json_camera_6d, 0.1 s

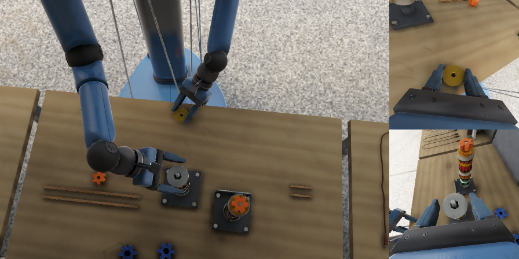R -45 124 993, 74 28 61, -11 95 -29, 72. L -45 -56 1277, -50 72 48, -74 -64 21, 49. Base. Camera 1220, -1 -30 -95
{"right": {"position": [-0.045, 0.124, 0.993], "rotation": [0.661, -0.150, -0.736, -0.111, 0.949, -0.294], "gripper": 0.072}, "left": {"position": [-0.045, -0.056, 1.277], "rotation": [-0.458, 0.248, -0.854, -0.737, -0.643, 0.209], "gripper": 0.049}, "base": [0.000, 0.000, 0.000]}

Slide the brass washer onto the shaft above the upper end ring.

{"right": {"position": [-0.047, 0.123, 0.992], "rotation": [0.661, -0.151, -0.736, -0.111, 0.949, -0.294], "gripper": 0.072}, "left": {"position": [-0.045, -0.057, 1.275], "rotation": [-0.459, 0.248, -0.853, -0.737, -0.643, 0.209], "gripper": 0.040}, "base": [0.000, 0.000, 0.000]}
